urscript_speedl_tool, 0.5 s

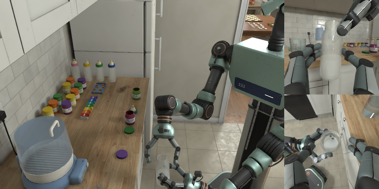R 79 732 715, -8 73 -68, -98 6 17, 89, tips 0 -53 145, 12 53 147, -12 52 147. L 88 777 697, -90 -32 29, 29 5 96, 48, tips 0 32 145, 12 -33 146, -12 -32 146. Camera 1753, 0 51 86, 100 0 0

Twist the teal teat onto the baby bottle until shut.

speedl(in_tool([-0.101, 0.063, -0.150, -0.08, -0.24, -0.79]), a=5) # right
rq_move(74) # right
set_thumb([0.000, 0.000, 0.000]) # right
set_index([0.000, 0.000, 0.000]) # right
set_middle([0.000, 0.000, 0.000]) # right
speedl(in_tool([0.000, 0.000, 0.000, 0.00, 0.00, 0.00]), a=5) # left
rq_move(188) # left
set_thumb([0.000, 0.000, 0.000]) # left
set_index([0.000, 0.000, 0.000]) # left
set_middle([0.000, 0.000, 0.000]) # left
